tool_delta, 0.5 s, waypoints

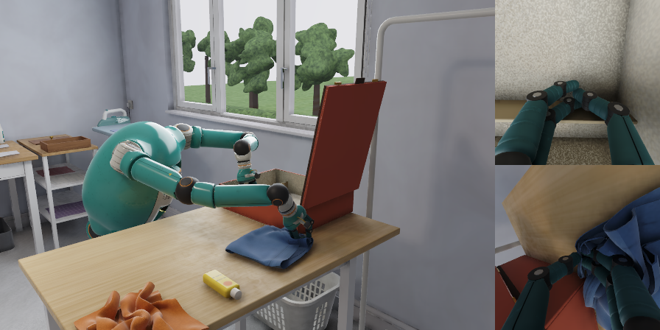R 203 597 1333, 48 78 40, -67 62 -41, 0, tips 0 -3 144, 12 12 146, -12 13 149. L 2 591 1680, 12 98 -13, -75 1 -66, 0, tips 0 2 141, 12 -6 146, -12 8 140. Base. Camera 624, 0 25 97, 100 1 0

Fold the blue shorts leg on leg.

R506501500500502500500t500524484i500482491m500470484 L496498499500503498501t500504503i500501500m500486507 B500500500
